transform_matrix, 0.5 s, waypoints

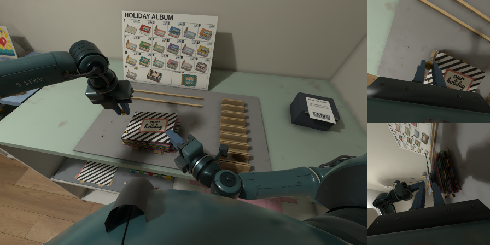R 394 -54 81, 90 41 -13, -7 -16 -98, 18. L 526 82 96, 23 -7 -97, -23 -97 2, 18. Base. Head -14 49. Camera 105 -19 472, 64 -16 -75, -25 -97 0
right matrix: 0.425 -0.072 0.902 0.394 -0.898 -0.161 0.410 -0.054 0.116 -0.984 -0.133 0.081; gripper: 0.018
left matrix: 0.947 -0.228 0.227 0.526 -0.216 -0.973 -0.075 0.082 0.238 0.021 -0.971 0.096; gripper: 0.018
base: 0.000 0.000 0.000
head: -0.248 0.848

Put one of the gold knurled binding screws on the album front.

right matrix: 0.427 -0.071 0.902 0.389 -0.897 -0.159 0.412 -0.069 0.114 -0.985 -0.132 0.125
left matrix: 0.992 -0.124 0.016 0.527 -0.124 -0.992 -0.005 0.050 0.016 0.003 -1.000 0.095; gripper: 0.000
head: -0.246 0.847
